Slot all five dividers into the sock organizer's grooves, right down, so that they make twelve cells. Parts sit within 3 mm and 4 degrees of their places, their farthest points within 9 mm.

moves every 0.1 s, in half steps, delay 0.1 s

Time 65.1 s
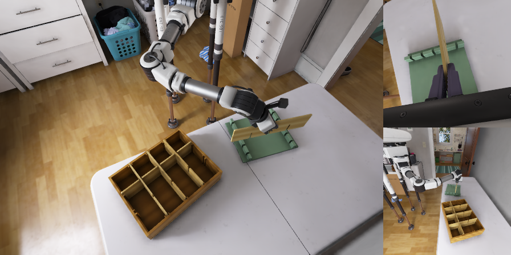C556 R576661367565575512518501402005e463628411

R465460476500538500500
R463466472500540500500
R461474472500540500500
R459476473500540500500
R454482471500538500500
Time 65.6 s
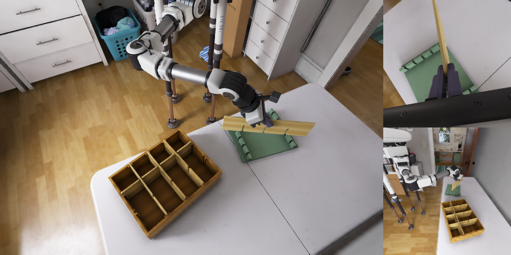C556 R567653360566575489483501401005e452620416

R454484469500538500500
R452488470500540500500
R452490472500540500500
R451492472500540500500
R450492470500540500500
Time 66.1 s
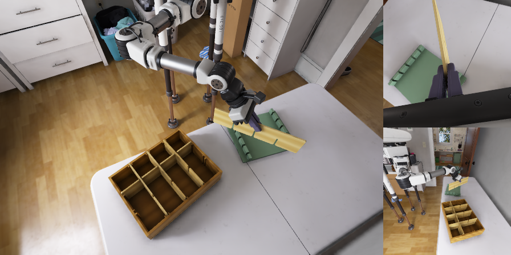C556 R555650352558575467450501413005e444612421

R450494470500540500500
R450496470500538500500
R449500472500540500500
R448500470500540500500
R449500472500540500500
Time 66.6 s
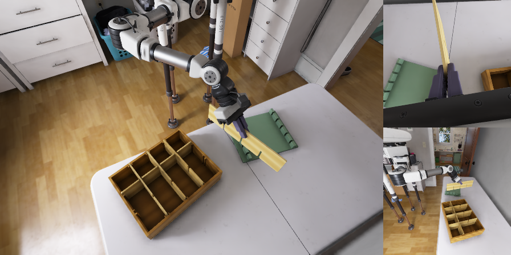C556 R542649345543574449423501436005e440606425

R449500472500540500500
R449500472500540500500
R449500472500540500500
R447500473500540502500
R447500475500540502500
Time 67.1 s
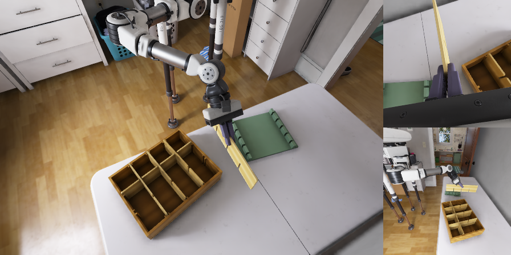C556 R529649337523574437406501466005e440603426

R447500475500540500500
R447500475500540500500
R447500475500538500500
R447500477500538502500
R445502477500540502500
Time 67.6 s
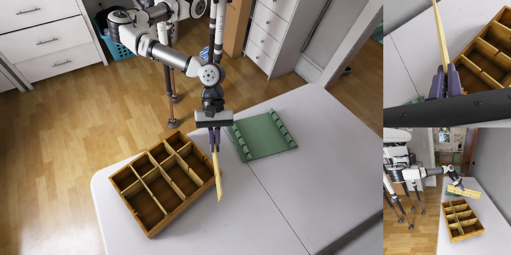C556 R515649331500574433400501500005e442601425

R447502477500540500500
R447502477500540500500
R448502479500540500500
R448504479498540502500
R448506479498540502500
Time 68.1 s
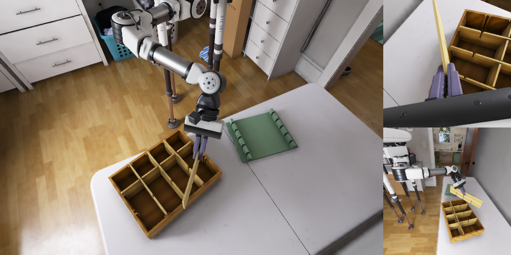C556 R502650325477574437406501535005e446601421

R448506479500540500500
R450508480500540500500
R450510480500538500500
R450514480500538502500
R446524479500536500500
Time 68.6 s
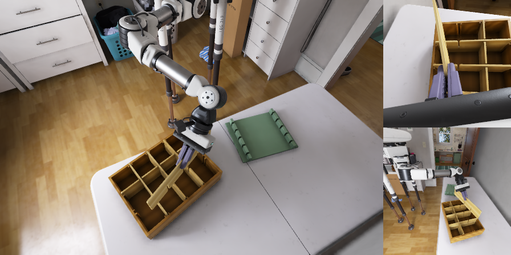C556 R489652319456574449424500565005e453603417

R446532479500532500500
R461534484500520500500
R480528491
R493518497
R498506498498500500500
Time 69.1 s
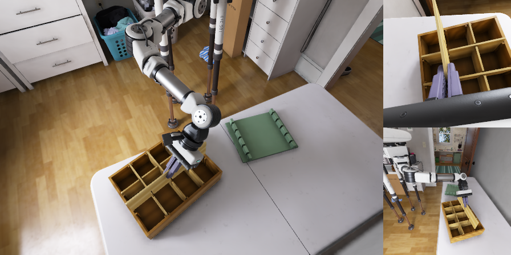C556 R480659316449574456435500576005e456607414

R500500500
hold
hold
R500506502
R502512502
R502518500
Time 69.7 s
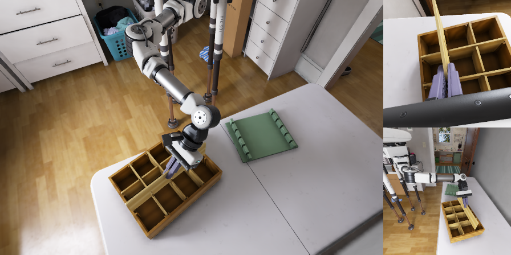C556 R480660316449574456435501576005e455608414

R502520500
R500524500
R500524500
R500522500
R500524502
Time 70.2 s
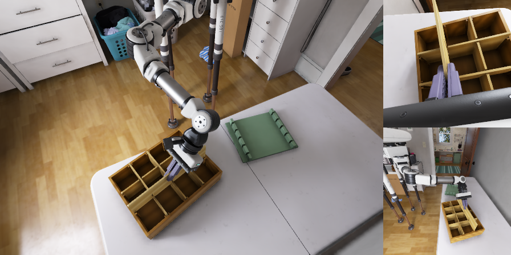C556 R480665316449573456435501576005e456610414

R500526500
R500526500
hold
hold
hold
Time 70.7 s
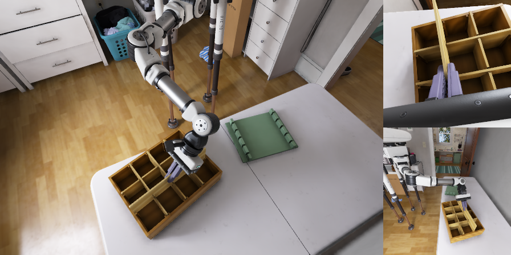C556 R481669316449573455435501576005e456612414

R500514500
R500522500
R500528500
R500526500
R500520500
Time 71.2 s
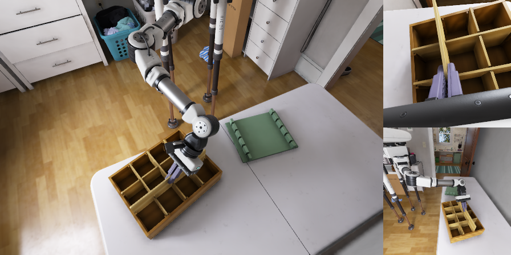C556 R481672316448573455435501576005e456614414

hold
hold
hold
R500500500500500500500
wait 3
R500500500500500500511
hold
hold
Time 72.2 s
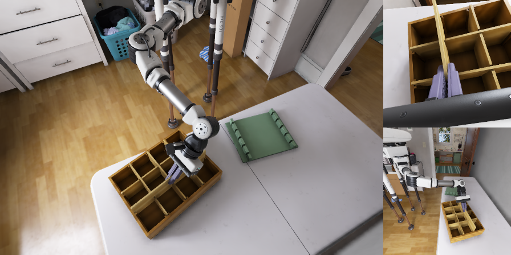C556 R481673316448573455435501576006e456614414

hold
R500498500
R500492500502500500500
R500480502
R502462502
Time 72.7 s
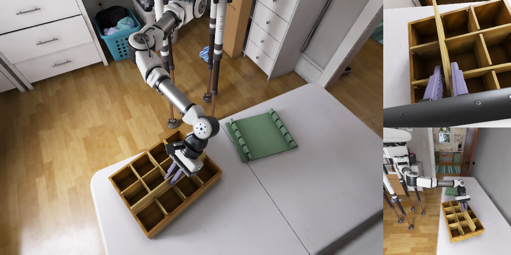C556 R481672316448573456435500576016e456613414

R503454504
R502460502
R502476502
hold
hold
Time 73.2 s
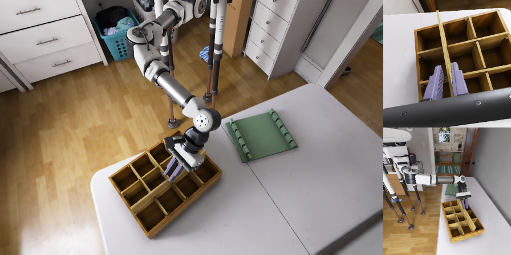C556 R481663317449574456435500576016e456609414

R500500500500500500484
hold
hold
hold
hold
hold
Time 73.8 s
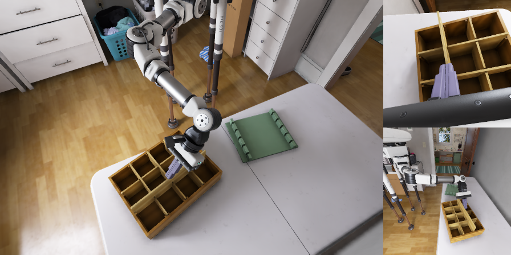C556 R481663317449574456435500576000e456609414

hold
R500506500
R500512500
R500524500
R500532500
R498540500
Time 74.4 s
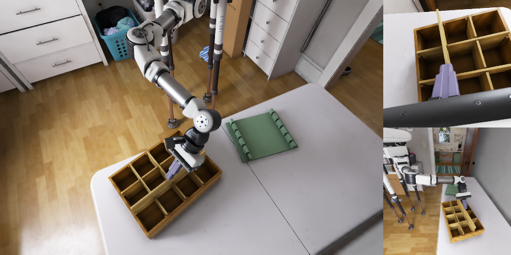C556 R482666317448573456435500576000e456611414

R500546500
R500542500
R500536500
R500530500502500498500
R500526500
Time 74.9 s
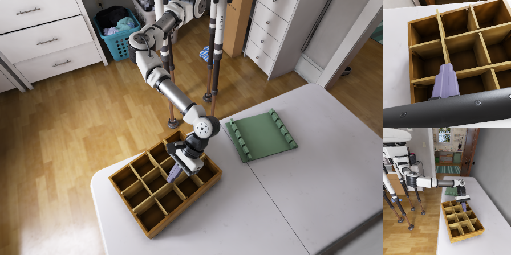C556 R481674317448573456435500576000e457615413

R502518502
R502516502
hold
hold
R502506502
R502494502504500497528
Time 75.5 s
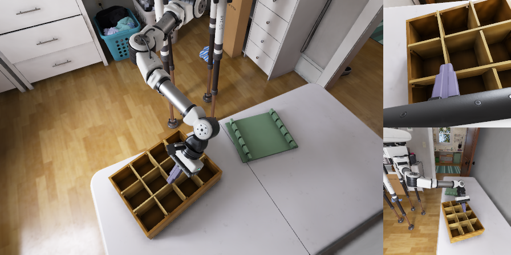C556 R481675317448573455435501576000e456616413

R502484502
R500470502
R501452508500500500500
R505436517
R512424536
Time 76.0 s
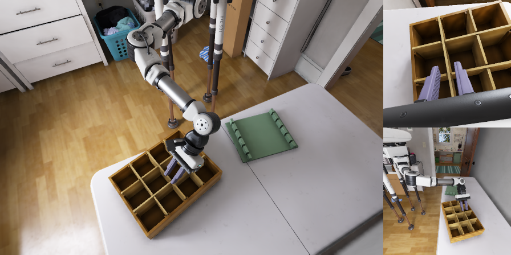C556 R482666318449574456435501576028e455610414

R516424560
R521432575
R522442581
R523450577
R520458570
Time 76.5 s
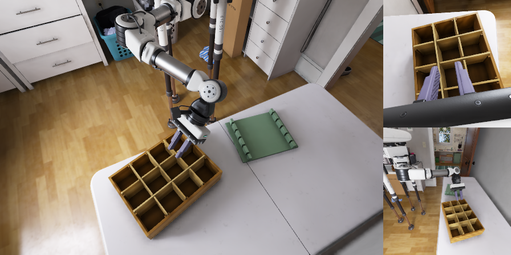C556 R487649336449574456435501576028e447600421

R513470551
R507484531
R504494513
R503498506
hold
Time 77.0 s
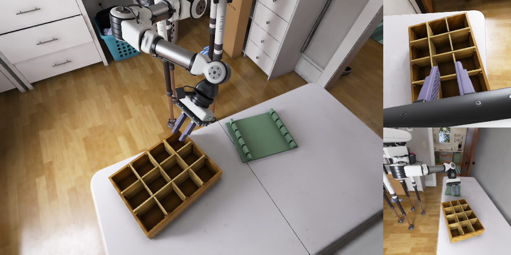C556 R489645344449574456435500576028e445597423

hold
hold
hold
hold
hold
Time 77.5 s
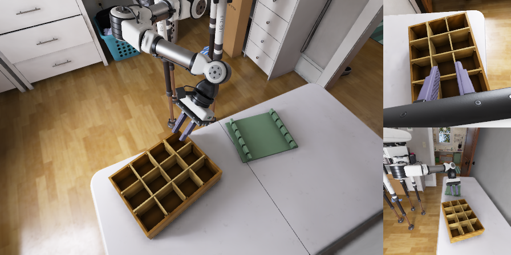C556 R489645344449574456435500576028e445597423

hold
hold
hold
hold
hold
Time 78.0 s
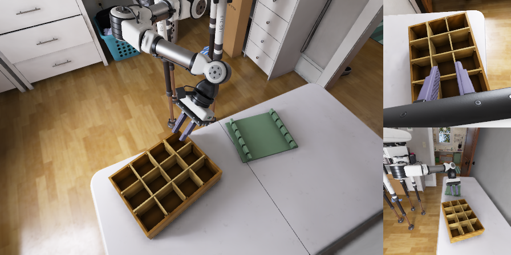C556 R489645344449574456435500576028e445597423

done
